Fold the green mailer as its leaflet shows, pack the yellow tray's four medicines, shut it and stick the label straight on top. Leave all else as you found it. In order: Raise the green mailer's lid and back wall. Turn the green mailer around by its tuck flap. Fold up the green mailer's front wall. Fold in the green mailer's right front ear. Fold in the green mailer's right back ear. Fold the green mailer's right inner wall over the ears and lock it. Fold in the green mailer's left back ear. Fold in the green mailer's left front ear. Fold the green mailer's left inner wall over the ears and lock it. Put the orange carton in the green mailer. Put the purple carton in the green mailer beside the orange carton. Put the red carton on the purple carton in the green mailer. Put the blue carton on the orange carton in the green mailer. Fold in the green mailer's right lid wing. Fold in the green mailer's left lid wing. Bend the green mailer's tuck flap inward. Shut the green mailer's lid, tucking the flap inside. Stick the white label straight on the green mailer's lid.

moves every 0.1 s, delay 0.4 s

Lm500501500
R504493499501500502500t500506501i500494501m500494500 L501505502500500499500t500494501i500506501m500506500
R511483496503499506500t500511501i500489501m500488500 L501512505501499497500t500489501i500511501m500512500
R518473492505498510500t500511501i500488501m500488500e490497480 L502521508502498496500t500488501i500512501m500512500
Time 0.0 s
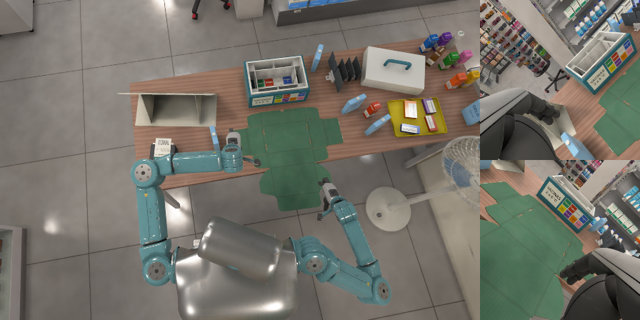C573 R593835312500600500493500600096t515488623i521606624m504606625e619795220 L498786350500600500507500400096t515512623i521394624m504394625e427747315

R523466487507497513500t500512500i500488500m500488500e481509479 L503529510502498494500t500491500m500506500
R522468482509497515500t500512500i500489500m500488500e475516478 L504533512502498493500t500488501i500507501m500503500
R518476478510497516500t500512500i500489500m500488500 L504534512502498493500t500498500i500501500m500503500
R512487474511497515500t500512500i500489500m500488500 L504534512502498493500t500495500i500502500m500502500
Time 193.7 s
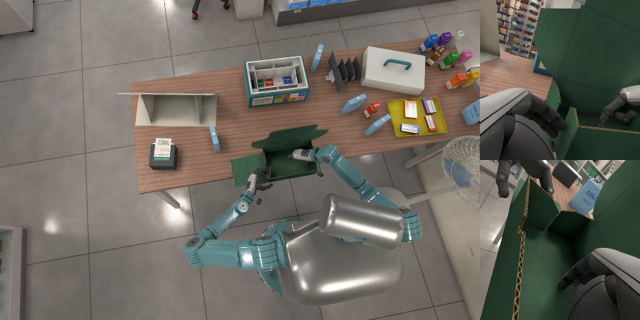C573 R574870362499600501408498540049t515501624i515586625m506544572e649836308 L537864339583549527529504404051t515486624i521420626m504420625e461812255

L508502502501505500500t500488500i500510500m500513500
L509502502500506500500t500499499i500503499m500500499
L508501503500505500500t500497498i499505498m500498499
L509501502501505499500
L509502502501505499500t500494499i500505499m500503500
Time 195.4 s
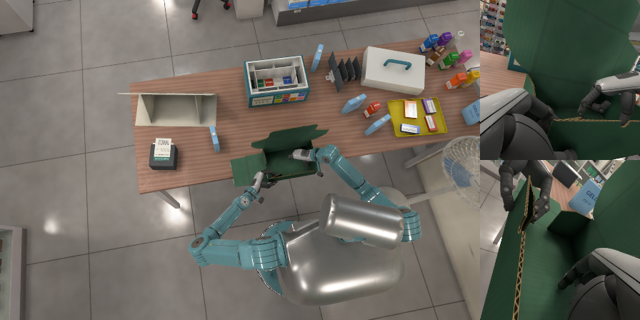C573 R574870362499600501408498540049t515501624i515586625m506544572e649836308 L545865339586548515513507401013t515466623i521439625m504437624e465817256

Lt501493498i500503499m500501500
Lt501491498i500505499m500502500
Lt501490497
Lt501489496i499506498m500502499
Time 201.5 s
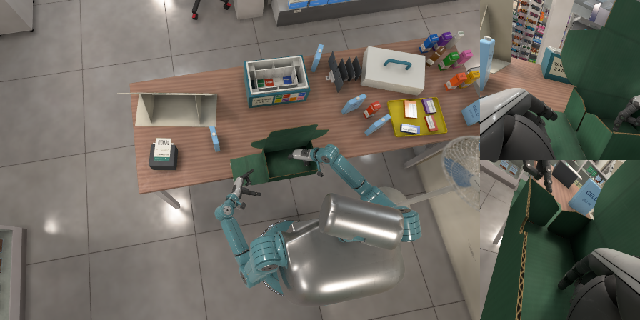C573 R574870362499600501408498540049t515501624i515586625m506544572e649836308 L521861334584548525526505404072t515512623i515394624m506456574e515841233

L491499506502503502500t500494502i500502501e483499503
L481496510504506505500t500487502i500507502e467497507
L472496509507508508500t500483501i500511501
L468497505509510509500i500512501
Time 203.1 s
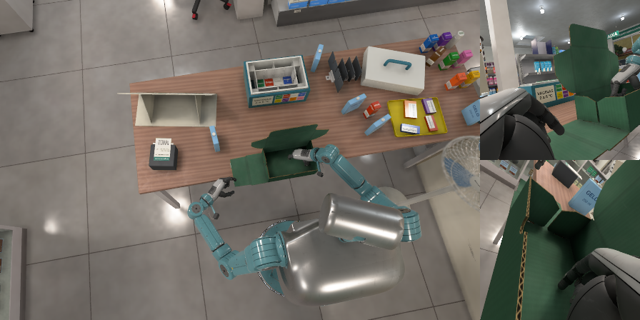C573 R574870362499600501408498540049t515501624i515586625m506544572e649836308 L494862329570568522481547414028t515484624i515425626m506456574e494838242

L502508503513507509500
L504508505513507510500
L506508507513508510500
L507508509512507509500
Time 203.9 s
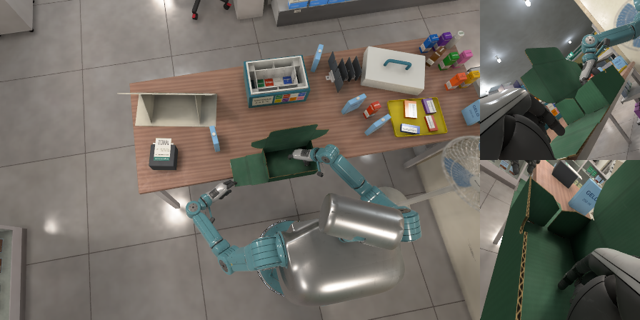C573 R574870362499600501408498540049t515501624i515586625m506544572e649836308 L494868330557574536448566446025t515481624i516426626m506456574e493838247

hold
hold
L504502504
L509503507
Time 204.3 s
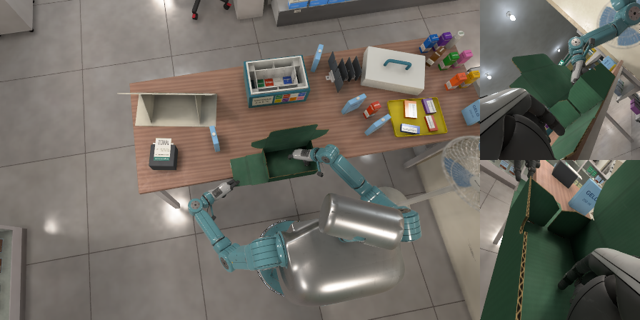C573 R574870362499600501408498540049t515501624i515586625m506544572e649836308 L496870332553574541441567455025t515481624i516425626m506456574e494839249

L514505510
L517503511
L516492510499501502500
L512480508497502503500
L509470506496502504500
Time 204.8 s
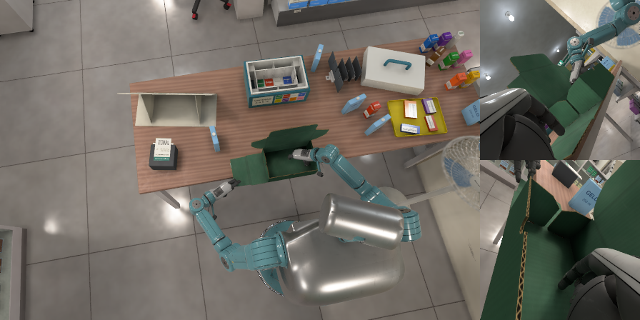C573 R574870362499600501408498540049t515501624i515586625m506544572e649836308 L498870333553574541441567455025t515481624i516425626m506456574e495839249

L510465505496503505500
L513464505496504505500t500497500
L517466506496504505500t500497500
L521468506496503506500t500497500
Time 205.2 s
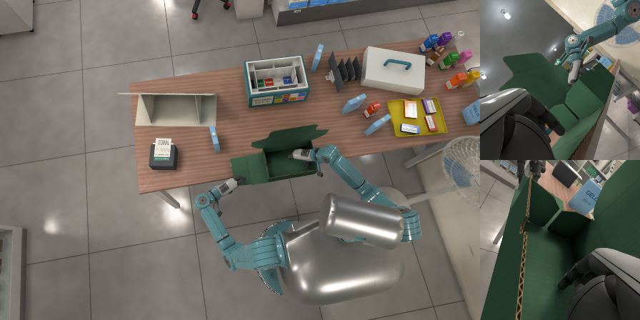C573 R574870362499600501408498540049t515501624i515586625m506544572e649836308 L504867336552576539439565455027t515483624i516425626m506456574e497840250

L525471507496503506500t500497500
L528474508495503507500
L531477508494503508500t500497500e496498521
L534481508494503509500e499499525
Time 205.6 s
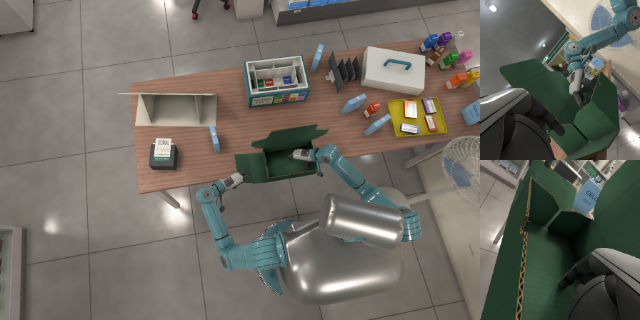C573 R574870362499600501408498540049t515501624i515586625m506544572e649836308 L509852337547582532431557455026t515482624i516425626m506456574e493838250

L536486509494503509500e502498528
L537490509495503508500e504498529
L538493509495503508500e508498529
L538497509496503507500t500498499e512499528
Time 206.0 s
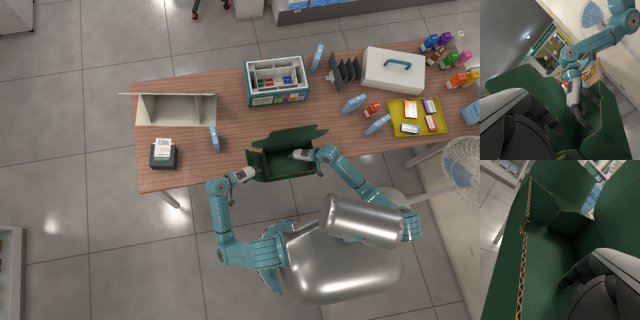C573 R574870362499600501408498540049t515501624i515586625m506544572e649836308 L521840339538589524424545454025t515481625i516425626m506456574e491837256

L536501508497503505500
L530504507498503503500t500499499
L523506506499503502500
L517508505
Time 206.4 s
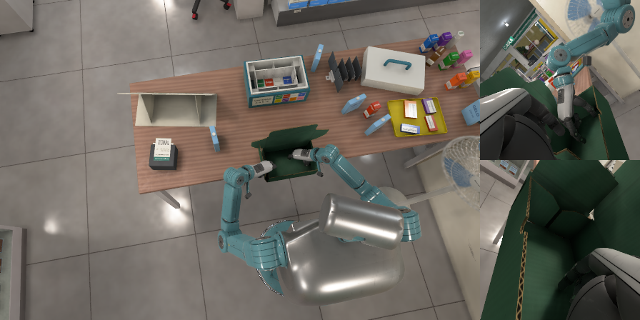C573 R574870362499600501408498540049t515501624i515586625m506544572e649836308 L536836341527595515417531454024t515480625i516425626m506456574e492836268

L514511504499502500500
L512512503499502499500t501495500
L511513503500502499500t502494500
L509514503
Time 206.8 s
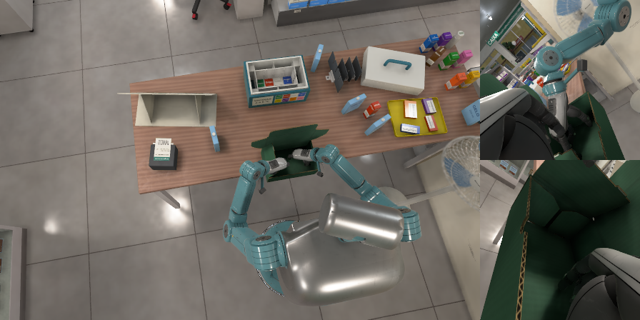C573 R574870362499600501408498540049t515501624i515586625m506544572e649836308 L549836343521597511413524457027t514483624i516425626m506456574e498836276

L508515503t502495500
L506516503
L504517503
L503514503t501499500
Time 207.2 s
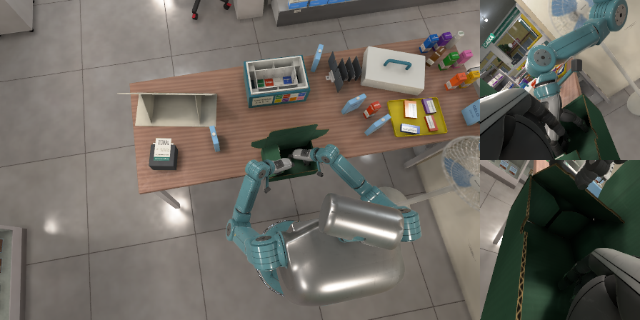C573 R574870362499600501408498540049t515501624i515586625m506544572e649836308 L554841344522597510412524460026t514482624i516425626m506456574e501837276

L502511502
L501507502t500501500
hold
Lt500502500
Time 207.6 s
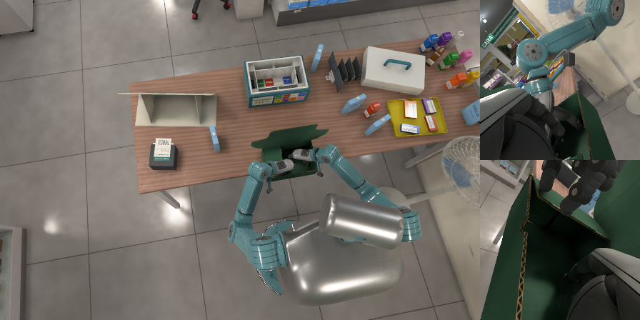C573 R574870362499600501408498540049t515501624i515586625m506544572e649836308 L557847344522597510412524460022t516478624i516425626m506456574e502838274

Lt500502500
L499500502t499500500i500503500
L494495501t500497500i500504500e500500501
L488488500t501488498i501512498m500500498
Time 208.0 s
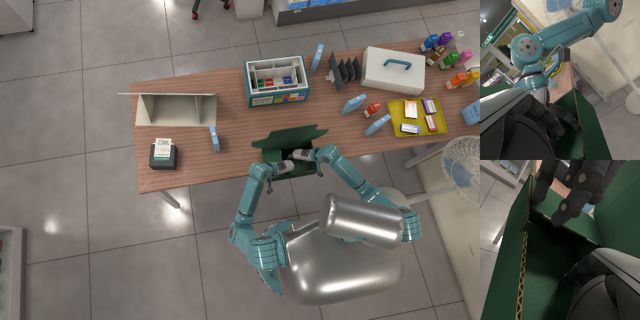C573 R574870362499600501408498540049t515501624i515586625m506544572e649836308 L558850344522597510412524460022t516478624i516425626m506456574e503839273

L480482499t501479495i502520495m500500497
L473480498500499500500t499504501i499498500m500500501
L468483497500498500500t498512503m500500502
L466489496500497500500t498518503
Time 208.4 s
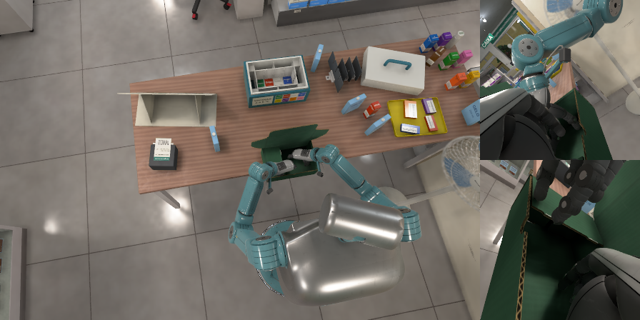C573 R574870362499600501408498540049t515501624i515586625m506544572e649836308 L557848344522597510412524460020t516477624i516428626m506456574e503839273

L464495496500497498500t499512501e484497485
L462498496501496495500t500508500e487499480
L461500496503496493500t500504500
L461500498504497493500t501500500
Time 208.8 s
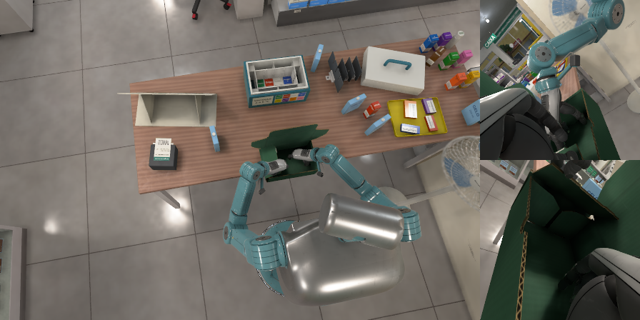C573 R574870362499600501408498540049t515501624i515586625m506544572e649836308 L546840343522597511412525459013t515472624i516433625m506456574e496837273

L465489504503498494500t501495500
L469479510502500495500t501494499
L471483512502505494500
L471493510503510491500t500497500
